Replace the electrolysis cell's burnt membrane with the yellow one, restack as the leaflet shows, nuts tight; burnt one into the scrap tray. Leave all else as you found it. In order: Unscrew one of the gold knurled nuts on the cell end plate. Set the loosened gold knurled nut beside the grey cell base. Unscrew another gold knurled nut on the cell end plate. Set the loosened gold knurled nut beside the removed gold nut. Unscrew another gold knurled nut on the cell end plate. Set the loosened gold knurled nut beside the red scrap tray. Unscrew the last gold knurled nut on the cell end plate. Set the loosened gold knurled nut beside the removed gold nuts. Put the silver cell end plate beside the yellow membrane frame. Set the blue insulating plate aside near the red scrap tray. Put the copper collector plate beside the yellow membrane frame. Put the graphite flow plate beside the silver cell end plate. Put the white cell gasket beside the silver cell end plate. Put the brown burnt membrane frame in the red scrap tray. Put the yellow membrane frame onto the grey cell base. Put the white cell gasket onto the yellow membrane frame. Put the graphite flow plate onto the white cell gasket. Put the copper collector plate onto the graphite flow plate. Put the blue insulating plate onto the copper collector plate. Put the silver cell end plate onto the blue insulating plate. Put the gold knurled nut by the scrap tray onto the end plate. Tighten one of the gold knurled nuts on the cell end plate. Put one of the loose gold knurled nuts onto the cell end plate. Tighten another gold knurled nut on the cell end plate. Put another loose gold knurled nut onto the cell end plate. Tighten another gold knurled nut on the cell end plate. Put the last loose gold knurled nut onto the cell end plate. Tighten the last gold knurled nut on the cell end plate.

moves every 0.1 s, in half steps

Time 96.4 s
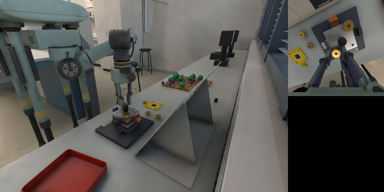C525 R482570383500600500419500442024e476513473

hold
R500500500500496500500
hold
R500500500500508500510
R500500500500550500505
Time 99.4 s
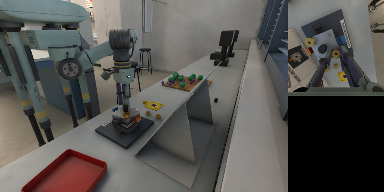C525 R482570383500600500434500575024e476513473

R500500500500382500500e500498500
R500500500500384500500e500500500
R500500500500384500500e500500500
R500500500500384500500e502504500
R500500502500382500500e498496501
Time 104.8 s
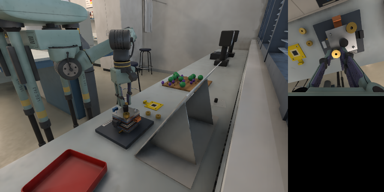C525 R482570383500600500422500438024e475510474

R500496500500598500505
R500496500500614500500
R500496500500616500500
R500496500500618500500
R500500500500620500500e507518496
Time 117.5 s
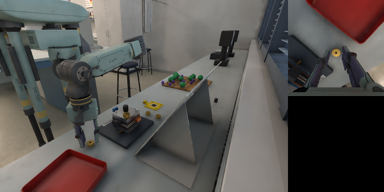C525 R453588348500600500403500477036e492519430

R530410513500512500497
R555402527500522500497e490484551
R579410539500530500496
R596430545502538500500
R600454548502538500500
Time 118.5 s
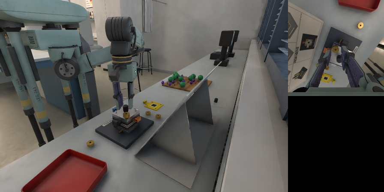C525 R485562364500600500402500520029e489520452

R502508500
hold
hold
hold
R500502500500498500500
R500506500500496500500
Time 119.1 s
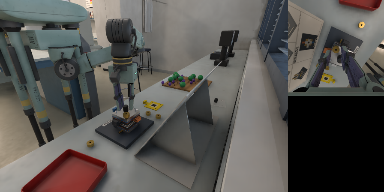C525 R485564364500600500402500520029e489521452

R500518500500494500500
R500530498
R500530498500498500500
R500522500
R500512502
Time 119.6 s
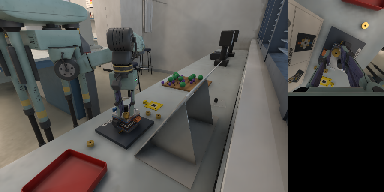C525 R485570364500600500401500517029e489523453

hold
hold
R500500500500500500489
hold
hold
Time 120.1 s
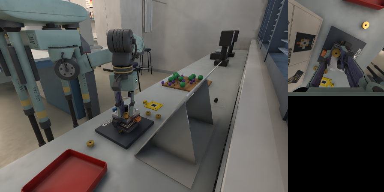C525 R485570364500600500401500517025e489523453

hold
hold
hold
R500500500500500500490
hold
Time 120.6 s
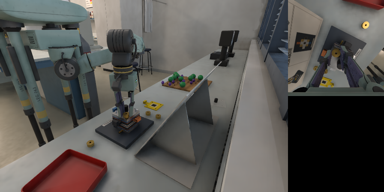C525 R485570364500600500401500517024e489523453

hold
hold
hold
R500500498500450500500
R500500498500400500500
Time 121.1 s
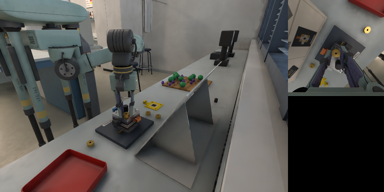C525 R485570364500600500400500492024e489522453

R500500498498382500500
R500500498498380500500
R500500498500380500500
R500500498500380500500e494482501
R500500498500382500500e500498502
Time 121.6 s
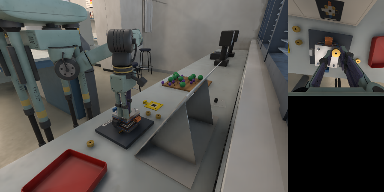C525 R485570364500600500464500407024e486513454

R500500498500384500500e500500500
R500500498500382498500e500500500
R500500500500382498500e502504500
R500500500500382500500e500498500
R500500500500396500510
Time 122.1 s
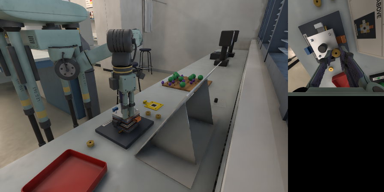C525 R485570364500600500567500426024e486513454

R500500500500482500506
R500500500500570500500e511530496
R502500500500608500500
R502500500500618500500
R500500500500620500500
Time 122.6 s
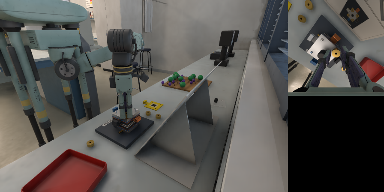C525 R485570364500600500502500400030e488518454

R500500500500618500500e514544493
R500502500500618500500e505516495
R500500500500616500500e500500500
R500500500500616500500
R500500498500616500500e500498500
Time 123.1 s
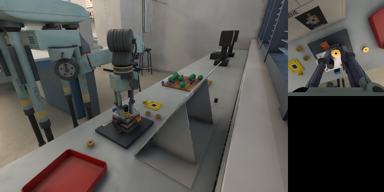C525 R485570364500600500411500455030e490525453

R500502498500620500500
R500500500500600500491e497490503
R500500500500520500500e488462506
R500498502500432500500
R500498502498390500500
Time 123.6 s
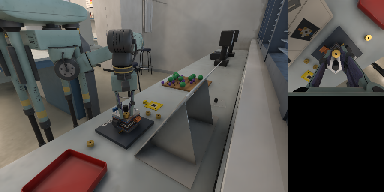C525 R485570364500600500404500471025e488518453

R500498500500382500500
R500498500500380500500e493482503
R500498500500384500500e498494501
R498498500500380500500e500500498
R498498500500384500500e498496500
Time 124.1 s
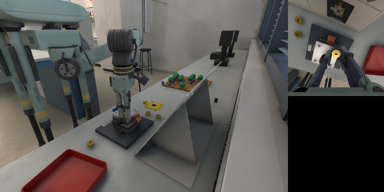C525 R485570364500600500486500401024e486513454

R498498500500382500500e501504502
R498498500500382500500e500498500
R498498500500382500500e498492500
R498498500500398500510e500502498
R498498500500480500505
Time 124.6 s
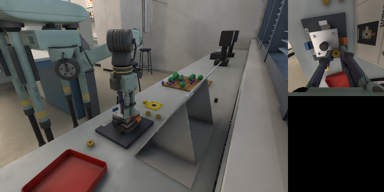C525 R485570364500600500574500433028e486513454

R500500500500572500500
R502502500500612500500
R500502500500618500500e515546495
R500500500500616500500
R500500500500618500500e505516495
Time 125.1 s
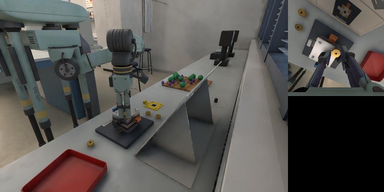C525 R485570364500600500480500402029e489523453

R502500499500620500500e502506499
R502500500500618500500
R500500500500618500500e500500500
R500502500500618500500
R500500500500616500500e498492500
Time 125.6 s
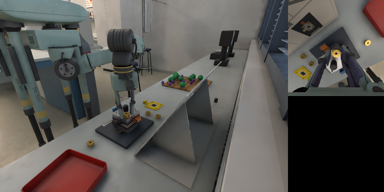C525 R485570364500600500403500475029e490525453

R500500498500602500492e496484499
R500500500500520500500
R498500500500432500500
R500500502500388500500
R500500502500382500500
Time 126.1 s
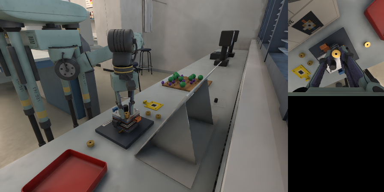C525 R485570364500600500414500450024e487518454

R500500502500380500496
R498500500500380500500e494484501
R498500500502384500500e499494496
R498500500502384500500e502504499
R498500500500382500500e500498500
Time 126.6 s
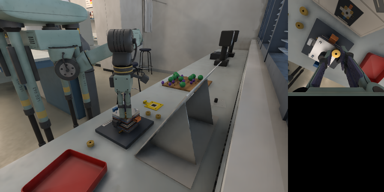C525 R485570364500600500509500400024e486513454

R498500500500384500500e502504500
R498500500500384500500e500500500
R498500500500390500500
R499500498500432500500
R499500498500474500500
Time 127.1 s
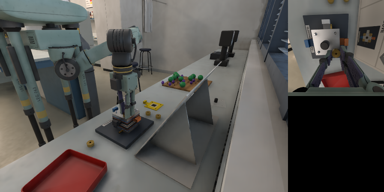C525 R485570364500600500581500441024e484509454

hold
hold
R500500500500500500500
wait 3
R500500500500552502510
R500500498500602502505
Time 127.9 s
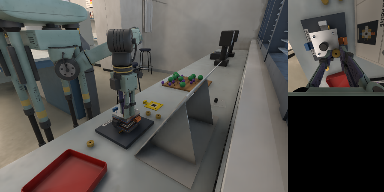C525 R485570364500600500564500423026e485511454

R499500498500618500500
R500500500500618500500
R500500500500618500500e515546495
R502502500500616500500
R500502500500616500500
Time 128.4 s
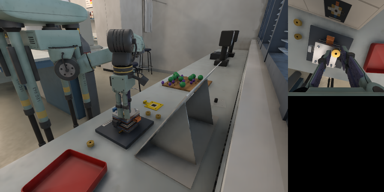C525 R485570364500600500459500409029e489522453

R500500500500620500500e502506500
R500500500500620500500
R500500500500620500500e498490501
R500502498500618500500
R500500500500602500492
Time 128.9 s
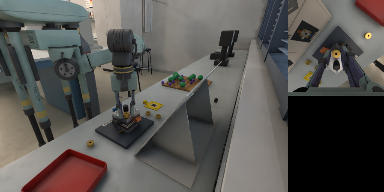C525 R485570363500600500400500496029e490524452

R500500500500520500500
R500500500500430500500
R500498502500390500500
R500498500500380500500
R500498500500382500500
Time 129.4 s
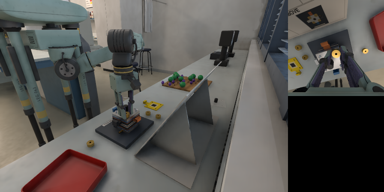C525 R485570364500600500428500431024e488519453

R498498500500382500496
R498498500500384500500e491478502
R498498500500384500500e496488501
R498498500500382500500e500500498
R498498500500380500500e500500500
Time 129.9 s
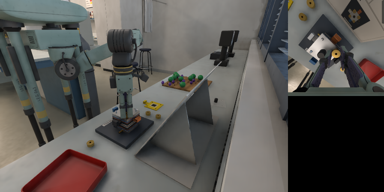C525 R485570364500600500530500404024e486513454

R498498500500382500500e499496498
R499498498500398500510e501500496
R499500498500482500505
R500500500500570500500
R500500500500612500500e517548498
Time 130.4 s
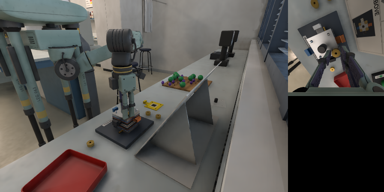C525 R485570364500600500545500410029e487516454

R500500500500618500500
R502502500500616500500
R502502500500620500500e505516497
R500500500500618500500e500502498
R500500500500618500500
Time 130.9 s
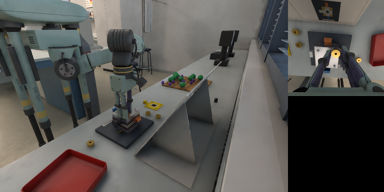C525 R485570364500600500440500420029e489523453

R500500500500620500500e500498500
R500500500500620500500
R500500500500620498500e498492500
R500502498500600500492e498490501
R500500500500518500500
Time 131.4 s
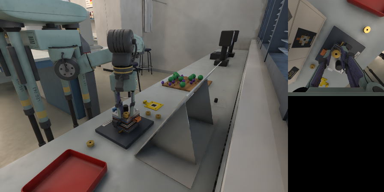C525 R485570363500600500400500506026e489523453

R500498500500428500500
R500498500500388500500
R500498502500384500500
R500498502500382500496
R498498501500382500500e493484503
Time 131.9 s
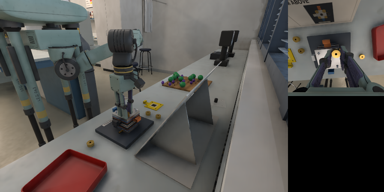C525 R485570364500600500444500417024e486513454

R498498500500382500500e498494500
R498498500500380500500e502504499
R498498500500380500500e499496498
R498498500500384500500e500502498
R498498500500382500500e499496498
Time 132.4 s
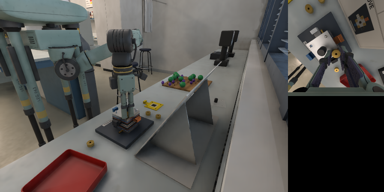C525 R485570364501600500550500414024e486513454

R499498498500398502510
R499500498500482502505
R500500500500572500500
R502500500500608500500
R500500500500616500500e517546496
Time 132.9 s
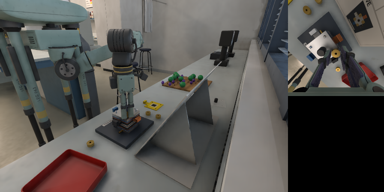C525 R485570364500600500524500403029e487515454

R500500500500618500500
R502502500500618500500
R500502500500618498500e507524496
R500500500500616498500e500502498
R500500500500618500500
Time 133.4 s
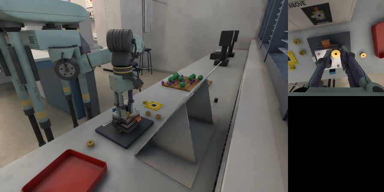C525 R485570364500600500423500436029e489523453

R500500500500616500500e500500500
R500500498500618500500e500498500
R500500500500600500492e500500500
R500500500500520500500e495484503
R500500500500430500500
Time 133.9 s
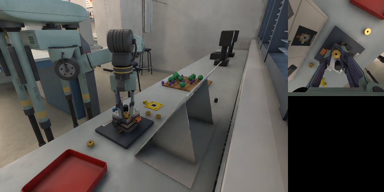C525 R485570364500600500400500490025e489523453

R500498500500390500500
R500498500500384500500
R500498500500382500496
R500498500500382500500e493484503
R498498500500382500500e496490499
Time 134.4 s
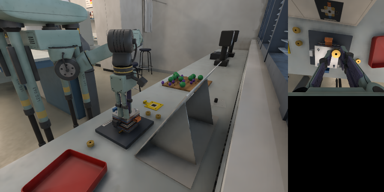C525 R485570364500600500464500407024e486513454

R498498500500382500500e502504500
R498498500500382500500e500498502
R498498500500384500500e498496500
R498498500500382500500e498494500
R499498498500390500500
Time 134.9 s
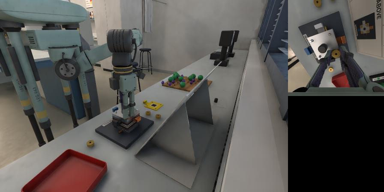C525 R485570364500600500568500426024e485512454

R499498498500432500500
hold
hold
hold
R500500500500500500500
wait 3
R500500498500550502510
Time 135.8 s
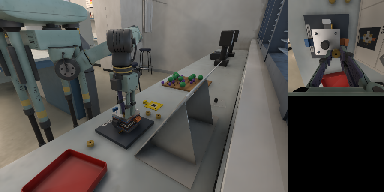C525 R485570364500600501581500442024e484509454

R499500498500600502505
R500500500498616500500
R500500500498620500500
R500500500500618500500e515546495
R500500500500616500500
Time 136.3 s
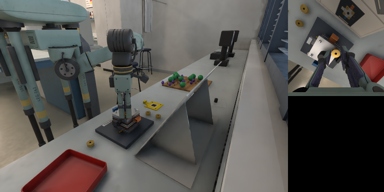C525 R485570364500600500491500400029e488520453

R502500500500618500500
R502500500500618498500e502506499
R500502500500618498500
R498500500500620500500e498490500
R500500498500618500500e498492500
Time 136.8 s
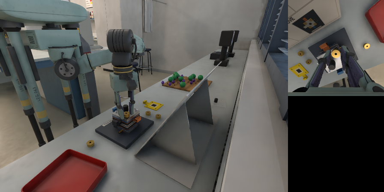C525 R485570364500600500406500465029e489524453

R500500500500600500492
R500500500500520500500
R500500500500430500500
R500500500500390500500
R500500500500382500500
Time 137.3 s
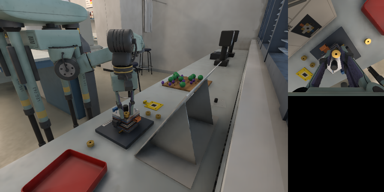C525 R485570364500600500409500458024e488520453

R500500500500384500496
R500500500500384500500
R498500500500380500500e494484501
R498500500500384500500e500498500
R498500500500382500500e502504499
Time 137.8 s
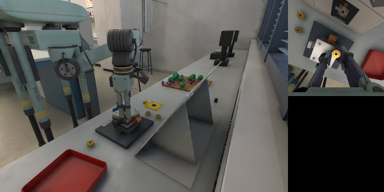C525 R485570364500600500497500400024e486513454

R498500500500384500500e500500498
R499500498500382500500e499494498
R499500498500396502510e500502498
R499500498500482502505
R500500498500570500500
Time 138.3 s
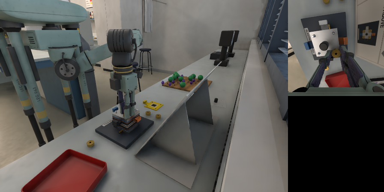C525 R485570364500600500569500428029e486514454

R500500500500610500500e517546496
R500500502500618500500
R502500500500616500500
R502500500500620500500e505516497
R500500500500618500500e500500500
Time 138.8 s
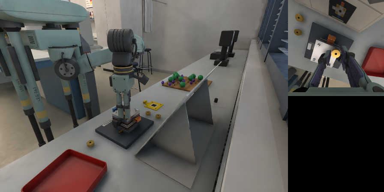C525 R485570364500600500469500405029e489523453

R500500500500618500500
R500500500500616500500e500500500
R500502498500620500500
R500500500498618500500e498494501
R500500500498600500492e495486503
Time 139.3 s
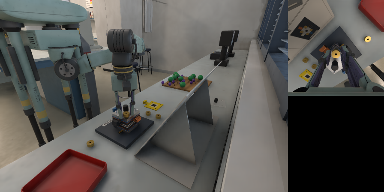C525 R485570363500600500401500487029e489524453

R500500500500516500500
R500500500500430500500
R500500500500390500500
R500500500500382500500
R500500500500380500496
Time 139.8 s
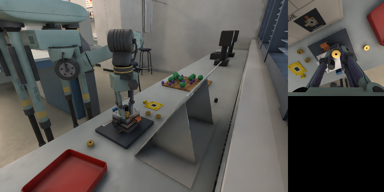C525 R485570364500600500420500440024e487515454

R498500500500380500500e496488501
R498500500500382500500e498496500
R498500500500382500500e502504499
R498500500500384500500e500498500
R498500500500382502500e502504499
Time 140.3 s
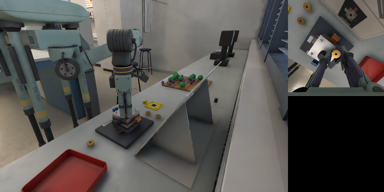C525 R485570364501600500520500402024e485512454

R498500500500384502500e499498498
R499500498500398500510
R499500498500478500505
R500500498500568500500
R502500500500612500500e519548498
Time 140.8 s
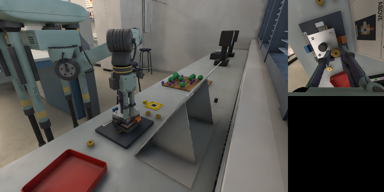C525 R485570363500600500556500417029e486513454

R500500500500620500500
R500502500500618500500
R502500500500616500500
R500500500500616500500e507524496
R500500500500618498500e502506500
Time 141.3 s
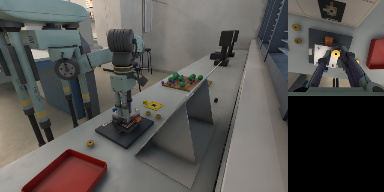C525 R485570364500600500449499414029e489523453

R500500500500618498500
R500500500500620500500e500498502
R500502498500620500500e500498502
R500500500500604500492e498494500
R500500500500518500500
